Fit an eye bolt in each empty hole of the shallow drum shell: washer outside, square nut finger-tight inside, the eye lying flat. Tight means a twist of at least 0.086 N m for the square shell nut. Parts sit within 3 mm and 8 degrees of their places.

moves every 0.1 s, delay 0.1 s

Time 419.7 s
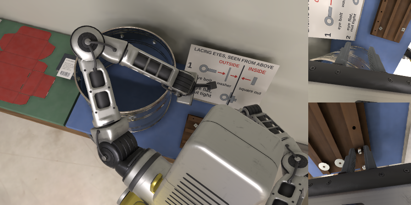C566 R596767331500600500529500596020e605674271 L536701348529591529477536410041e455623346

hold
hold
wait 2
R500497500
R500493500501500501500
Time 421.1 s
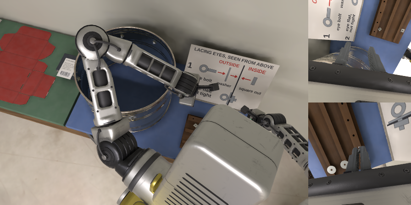C566 R595747331467588535544482588006e626670244 L540704346528592528476534409041e464626350

R506483476518506525500 L540527479496500504500e558517511
R507484473517505525500 L543529478496500504500
R508485472517504525500 L544530476495500504500
R509485472517503525500 L544530477495500504500
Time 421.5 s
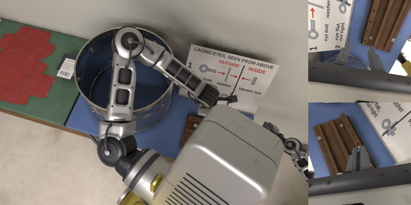C566 R597739321444558559559478578006e629684217 L558717337521595522474527407041e491634352

R509485471517503526500 L544530477495500504500
R509484470517502526500 L544530477495500504500
R509483470516501526500 L544530477496500504500e549527481
R510483470516500527500 L544530478496501504500e546530477
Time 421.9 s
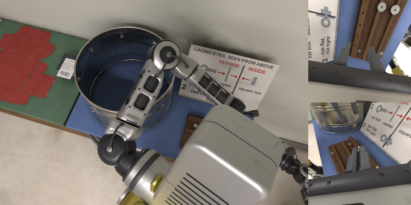C566 R601733309433523571568482571006e625694204 L575728327515598515473519406041e509642347

R511483469517500527500 L543530478495501504500e542533474
R511483468517499526500 L541530479495500504500
R510484469516498524500 L534531483496500504500
R509487473514498522500 L525533488496500504500
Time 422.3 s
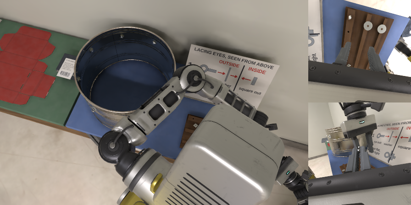C566 R606725296433479571574492567006e620701198 L593742317508599508471510405041e528657335

R507491480511498517500e494511502 L514533494496500503500
R504494487507498511500 L506530498497500503500
R502497494504499506500 L501523500498500502500
L500515501498500501500
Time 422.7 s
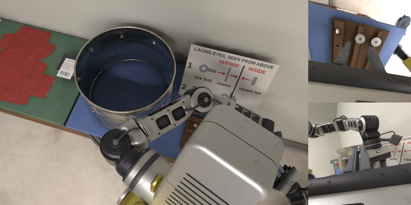C566 R609720287440452564573500568006e617706198 L600756313501600502471502404041e535672325

L500507502
L500502501
hold
hold
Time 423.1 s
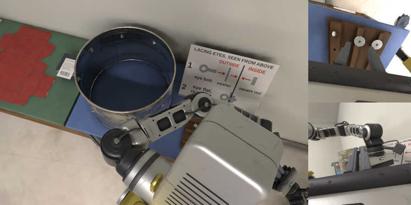C566 R609720286441450563573500568006e616706198 L600760313500600500471500404041e535676324

hold
L500505500
L499510500
L499516500
L499520500
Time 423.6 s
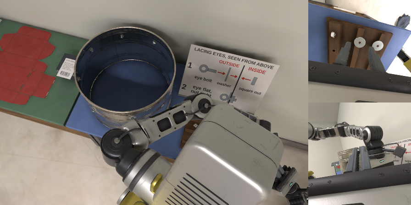C566 R609720286441450563573500568006e616706198 L600763313500600500471500404041e536677323

L499519500
L499515500e499515495
L499510500e498512497
L500506500
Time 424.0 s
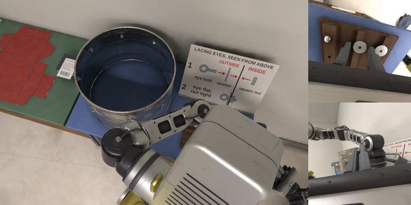C566 R609720286441450563573500568006e616706198 L600771313500600500471500404041e535683320

hold
L500501500
hold
hold
L500500500500501500460
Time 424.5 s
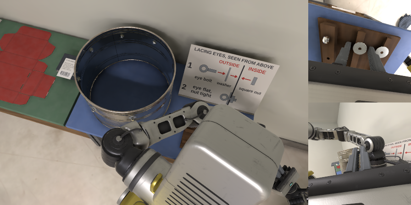C566 R609720286441450563573500568006e616706198 L600772313500600500471500404041e535685320

L500500500500501500460
L500500500500500500466
hold
L500499500
L500495500
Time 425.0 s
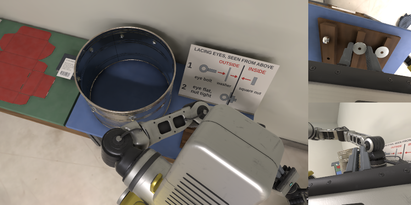C566 R609720286441450563573500568006e616706198 L600772313500600500471500404030e535685320

L501490500499502498500
L501479499496509494500
L501467499492516490500
L497456500488523484500
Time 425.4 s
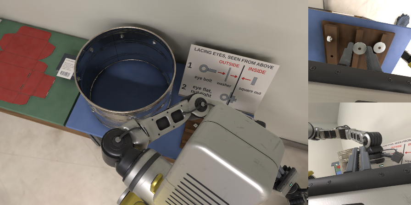C566 R609720286441450563573500568006e616706198 L600765313506600496462499408030e533681325

R499500501 L491449500486529478500
R494500506 L483446503487531473500
R487500513 L477447505488531470500
R477499523 L474447507491530468500
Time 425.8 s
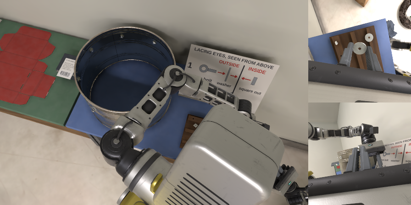C566 R607720288441450563573500568006e616707198 L595743313533589469427504432030e514673347

R469499531 L473448508493528466500
R466500535 L473450508495524466500
R468501534e494511520 L475456507497520468500
R475500526 L482467505498515475500
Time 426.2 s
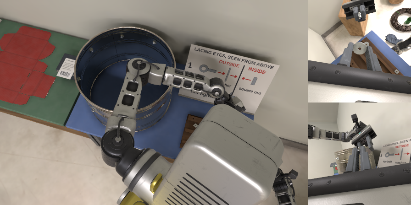C566 R594720302441449563573500569006e614712205 L583720317555563445416540462030e485678358

R484500516 L488479504498509484500
R493500507 L494490502499505492500
R498500502
hold
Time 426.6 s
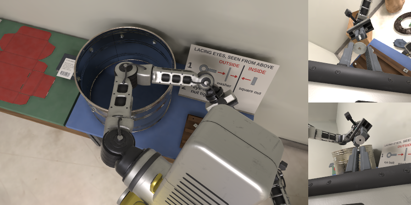C566 R588720308441450563573500568006e612714210 L579712318560550437423556471030e474684358

hold
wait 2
L502502497
L505504494
L508506491
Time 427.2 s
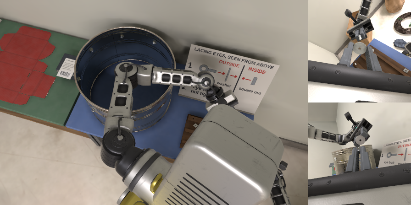C566 R588720308441450563573500568006e612714210 L579712318559550437422556471030e475684357

L510508489
L511509488
L511509488
L508507490
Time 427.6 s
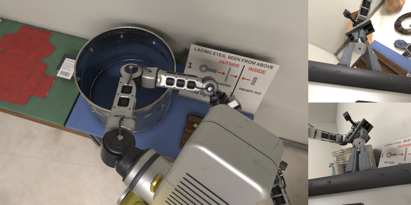C566 R588720308441450563573500568006e612714210 L584716313559550437422556471030e480687356

L505505493
L503502497
hold
L500500500
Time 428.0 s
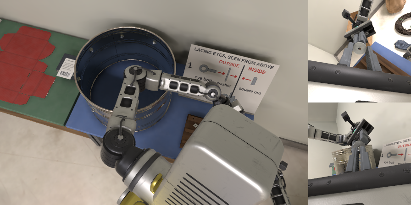C566 R588720308441450563573500568006e612714210 L586718310559550437422556471030e482687356

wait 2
L501500499
L501501499
L502502498
L502502498
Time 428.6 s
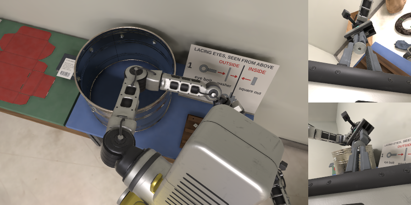C566 R588720308441450563573500568006e612714210 L586718310559550437422556471030e482687356

L503502497
L503502497
L502502497
L502502498
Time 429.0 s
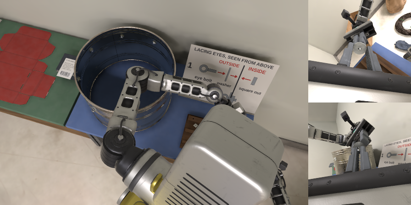C566 R588720308441450563573500568006e612714210 L587719308559550437422556471030e484688355

hold
hold
hold
L500500500500500500515
L500500500500500500512
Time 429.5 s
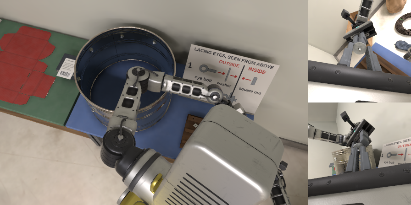C566 R588720308441450563573500568006e612714210 L588720308559550437422556471038e484688355

hold
hold
L499499501
L497497504
L493493508e492493503
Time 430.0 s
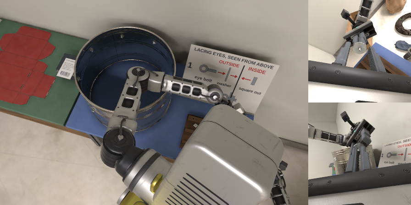C566 R588720308441450563573500568006e612714210 L588719308559550437422556471042e484688355

L488490512
L484492513498497504500
L482498510496493510500
L480507505493488518500
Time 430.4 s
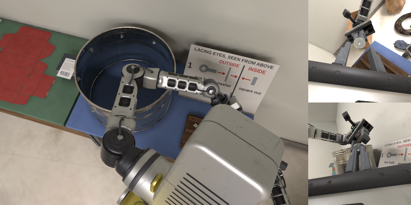C566 R588720308441450563573500568006e612714210 L583716313559550437422554469042e479685357

L479516500490482526500
L478523496489476532500
L477526494489472534500
L477527493489470533500
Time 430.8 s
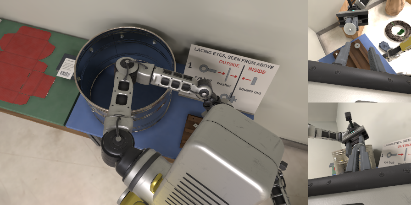C566 R588720308441450563573500568006e612714210 L573722313554564445420518443042e474677359

L476527492490468532500e508479502
L476526492492466530500
L477525493494465529500
L477525494495464527500
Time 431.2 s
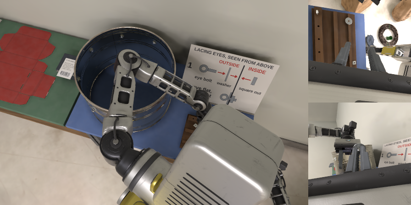C566 R588720308441450563573500568006e612714210 L563734310542581458457477413042e477668360

L478524495496463525500
L480524495497461523500
L484525496499459522500
L488525498501458521500e525510495
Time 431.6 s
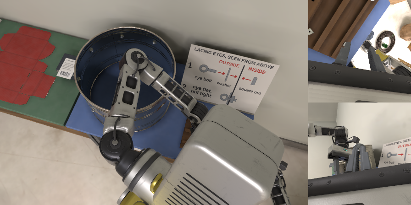C566 R588720308441450563573500568006e612714210 L552746308525593475529468410042e485669359

L493523501503457519500e528511493
L496522502505458517500e528512492
R500500500 L497521502506460514500e526513491
L497518502506465511500
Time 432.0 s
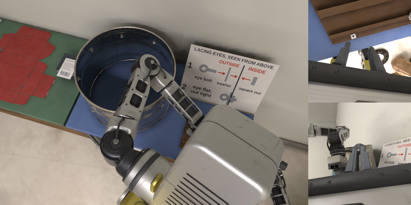C566 R588720308441450563573500568006e612714210 L549757308509599492583488446042e496674356

L498513501505474508500
L499507501503484505500
hold
L500501500
